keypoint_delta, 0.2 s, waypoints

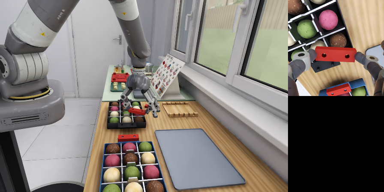R -12 364 753, 2 100 1, 96 -1 -29, 77, tips 0 -52 176, 30 96 176, 0 48 178, -30 96 176. Base. Camera 462, 2 37 93, 100 -5 0

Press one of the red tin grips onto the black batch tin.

R485500481511500484488500517t500534493i500499500m500450484r500499500 B500500500
